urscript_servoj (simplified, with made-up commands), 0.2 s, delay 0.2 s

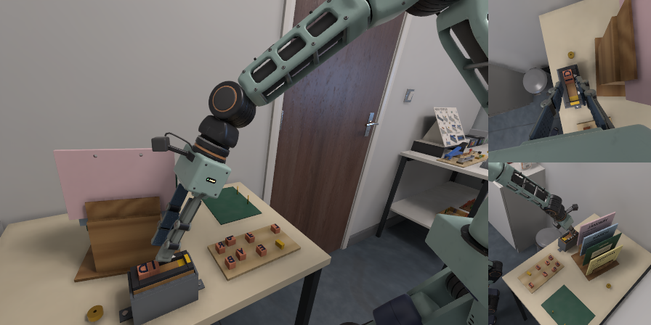R joints 7 37 9 95 26 29 120, 657 78 140, 36 29 -89, 63 -77 0, 34. Torso joints 334. Base. Camera 480 392 433, 12 -93 -35, -99 -15 7
servoj([0.1198, 0.6487, 0.1516, 1.6566, 0.4464, 0.5115, 2.0871])
rq_move(193)
set_torso([0.334])
set_base([0.000, 0.000, 0.0000])

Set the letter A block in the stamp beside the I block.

servoj([0.0598, 0.6024, -0.0014, 1.7027, 0.2630, 0.6792, 2.2213])
